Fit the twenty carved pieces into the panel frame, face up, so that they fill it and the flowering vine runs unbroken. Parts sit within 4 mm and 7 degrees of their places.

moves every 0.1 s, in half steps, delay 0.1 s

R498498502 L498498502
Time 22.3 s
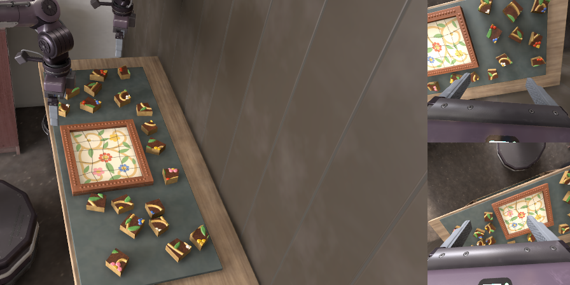C542 R432735517500600500494500600110e368653477 L460746623500600500494500600110e394663659

B501497502
B503491506
B507481512
L499500496 B510472517
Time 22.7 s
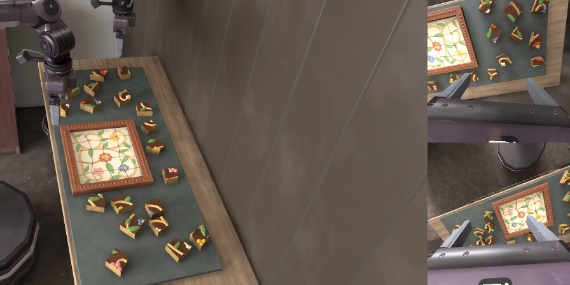C542 R434734517500600500493500600110e369653476 L460746623500600500493500600110e394663658

B513463523
B516457527
B518451531
B520447533
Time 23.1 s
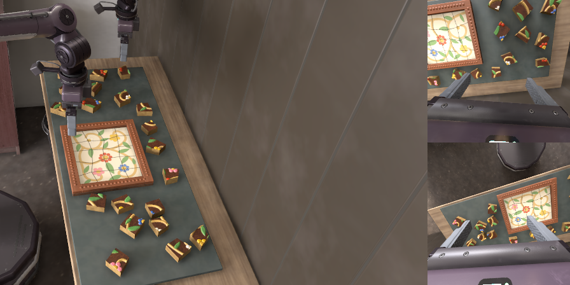C542 R446735508500600500486500599110e383653465 L464746616500600500486500599110e395663648

B521444536
B522443537
B522443536
B521445535
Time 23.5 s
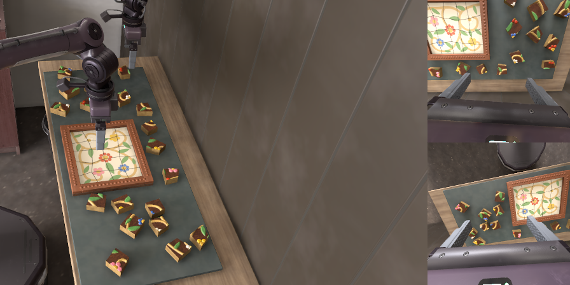C542 R464735498500600500475500597110e406653449 L471746608500600500475500597110e398663632

B519448533
B517453530
B515459526
B512467522
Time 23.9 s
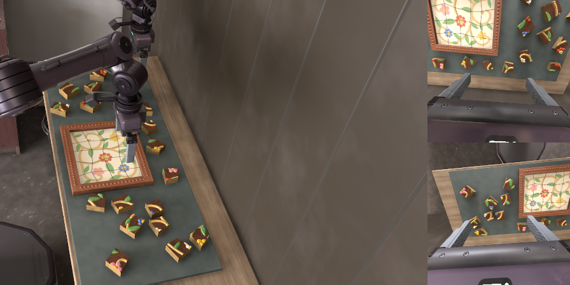C542 R482735491500600500466500594110e429653436 L478746600500600500466500594110e403663618

B509475516
B506483510
B503492505
hold
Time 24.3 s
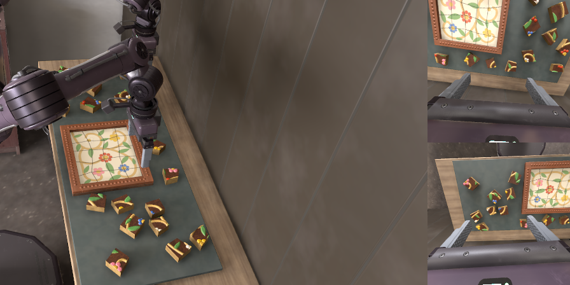C542 R490735489500600500462500592110e442653430 L481746598500600500462500592110e406663611

hold
hold
hold
hold
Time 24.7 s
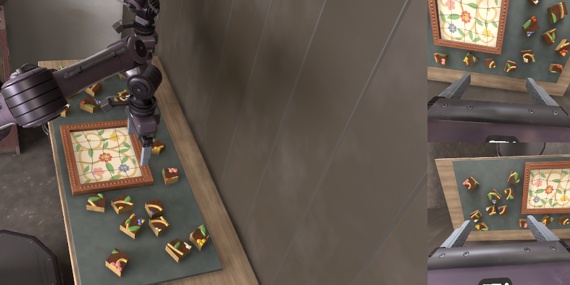C542 R489734489500600500461500592110e442653430 L480746599500600500461500592110e406663610

hold
hold
hold
hold
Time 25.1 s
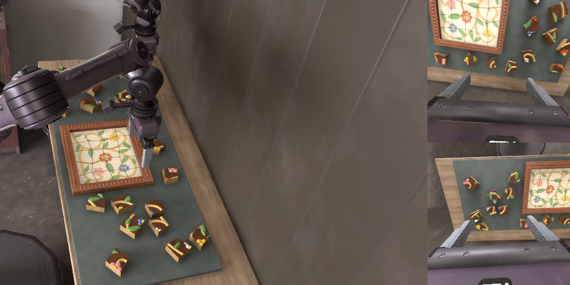C542 R490735489500600500461500592110e442653430 L481746598500600500461500592110e406663610

R494504499500500500460 L494502506500504500460
R490514492499500497460 L493510517500508500460
R481536476498500495460 L487526539500522500460
R471558461499502490500 L479542562500536500500
